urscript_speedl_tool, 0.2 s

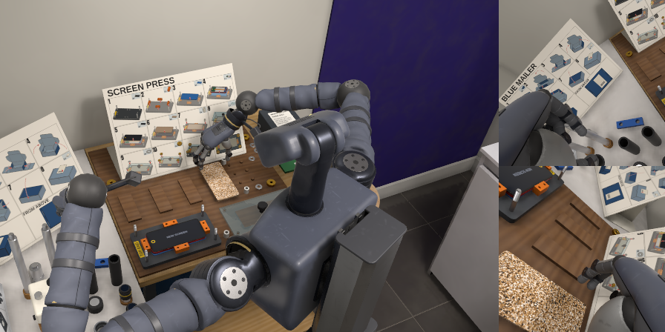R -20 1242 1337, -3 100 2, -90 -1 -43, 79, tips 15 -1 124, 24 93 126, 6 93 125, -10 40 66, -21 39 60. L -286 990 846, 0 100 0, 54 0 -84, 14, tips 15 -27 124, 15 -67 125, 6 -43 74, -10 -40 66, -21 -39 60. Base. Camera 1311, 5 68 73, 100 -7 0

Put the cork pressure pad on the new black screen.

speedl(in_tool([0.003, -0.001, 0.035, 0.00, 0.00, 0.00]), a=5) # right
rq_move(45) # right
set_thumb([0.000, 0.000, 0.000]) # right
set_index([0.000, 0.000, 0.000]) # right
set_middle([0.000, 0.000, 0.000]) # right
set_ring([0.000, 0.000, 0.000]) # right
set_little([0.000, 0.000, 0.000]) # right
speedl(in_tool([0.000, 0.000, 0.000, 0.00, 0.00, 0.00]), a=5) # left
rq_move(219) # left
set_thumb([0.000, 0.000, 0.000]) # left
set_index([0.000, 0.000, 0.000]) # left
set_middle([0.000, 0.000, 0.000]) # left
set_ring([0.000, 0.000, 0.000]) # left
set_little([0.000, 0.000, 0.000]) # left
set_base([0.000, 0.000, 0.00])
